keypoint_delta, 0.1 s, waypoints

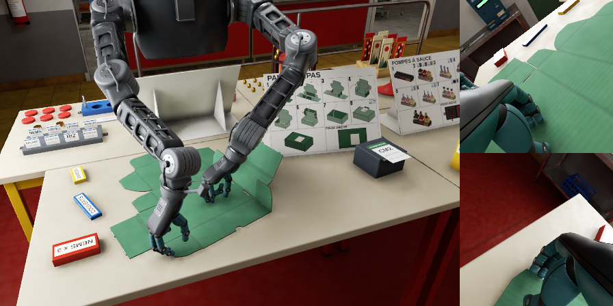R -152 649 648, 24 96 17, -77 29 -57, 33, tips 15 25 124, 24 72 126, 7 74 127, -10 41 66. L -56 658 849, 3 100 1, 93 -3 36, 29, tips 16 -22 124, 23 -66 124, 6 -68 124, -10 -40 66. Base. Camera 1474, -1 51 86, 100 3 0

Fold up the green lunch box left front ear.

R506479505489503493514494510t500501500i500496500m499490498r500500499 L501519502507499502498500500t496494499i500485503m500493503r500500499 B500500500
